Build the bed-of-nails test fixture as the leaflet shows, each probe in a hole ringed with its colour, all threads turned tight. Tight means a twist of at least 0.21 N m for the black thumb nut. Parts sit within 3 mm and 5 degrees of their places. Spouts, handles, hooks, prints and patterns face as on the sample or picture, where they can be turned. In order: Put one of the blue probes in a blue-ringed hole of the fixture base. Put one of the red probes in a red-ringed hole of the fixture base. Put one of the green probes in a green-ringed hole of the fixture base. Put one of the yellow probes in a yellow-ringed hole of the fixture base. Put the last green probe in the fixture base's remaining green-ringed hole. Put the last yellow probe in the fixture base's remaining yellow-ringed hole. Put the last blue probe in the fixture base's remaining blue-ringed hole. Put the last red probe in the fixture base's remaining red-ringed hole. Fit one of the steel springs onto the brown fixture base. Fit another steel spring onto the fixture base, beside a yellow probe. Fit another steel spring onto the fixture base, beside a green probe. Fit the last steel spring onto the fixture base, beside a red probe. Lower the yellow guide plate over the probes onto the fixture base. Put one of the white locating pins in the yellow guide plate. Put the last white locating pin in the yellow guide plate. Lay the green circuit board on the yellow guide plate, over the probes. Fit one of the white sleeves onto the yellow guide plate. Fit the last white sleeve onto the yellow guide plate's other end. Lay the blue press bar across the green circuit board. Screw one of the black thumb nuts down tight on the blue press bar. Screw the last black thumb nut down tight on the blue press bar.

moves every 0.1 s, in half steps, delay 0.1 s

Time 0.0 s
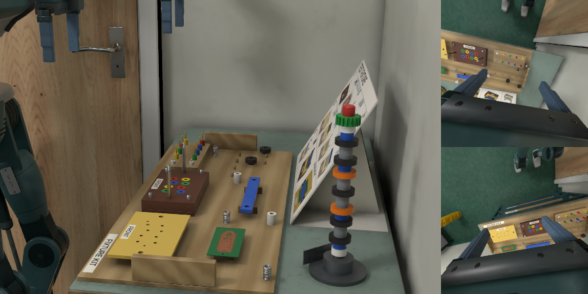C518 R423558564501600500517500599110e375516507 L471558642500600499518501598110e434473701

hold
R500506500 L500506500
R500520500e500518500 L500520500e500518500
R500534500e500536500 L500534500e500536500
R500538500e500542500 L500538500e498542501
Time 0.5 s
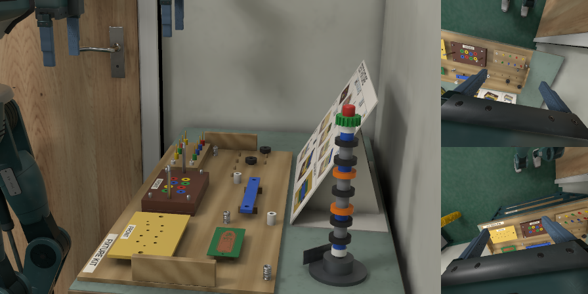C518 R423563564501600500517500599110e375520507 L471562642500600499518501598110e434477701

R500532500e500534500 L502530499e498534501
R500518500e500520500 L500518500e500520500
hold
R500500500
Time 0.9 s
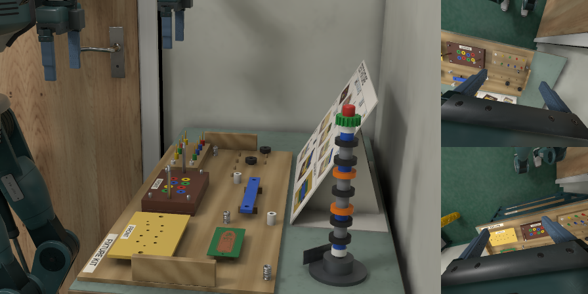C518 R423567564501600500517500599110e375525507 L471566642500600499518501598110e434482701

hold
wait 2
B502497500
B504492501
B506487501
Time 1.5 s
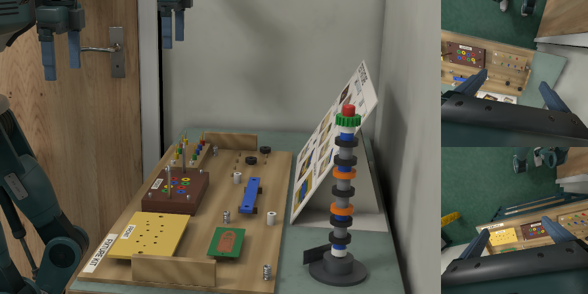C518 R424567562501600500517500599110e376524505 L472566640500600499517501598110e434482699

L501500497 B509483501
B511480501
B513476502
B515472502
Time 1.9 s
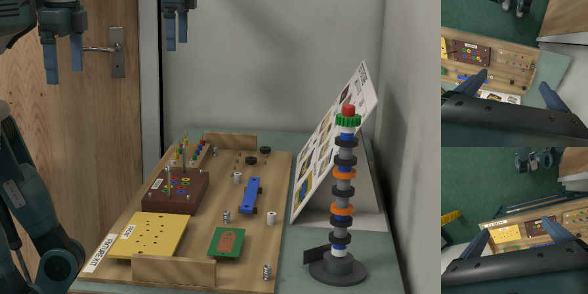C518 R428567552501600500517500599110e379524496 L475566630500600499517501599110e437482690

B517469502
B518467502
B518465502
B519465503
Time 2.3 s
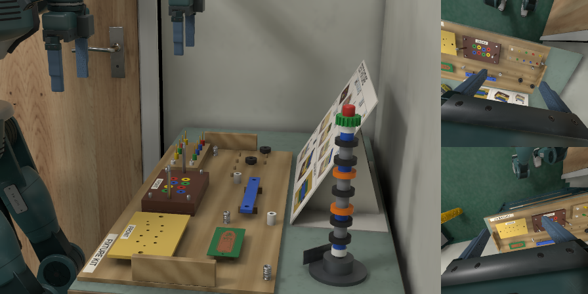C518 R433567538501600500516500599110e385524480 L480566616500600499517501599110e442482675

B519464503
B519463503
B519464502
B519466502
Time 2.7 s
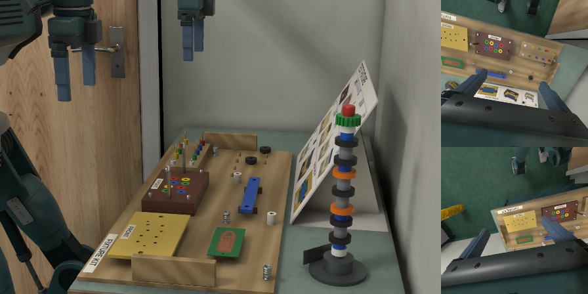C518 R439567521501600500515500599110e392524463 L486566600500600499516501599110e447482658

B518467502
B516469502
B515472502
B513476502
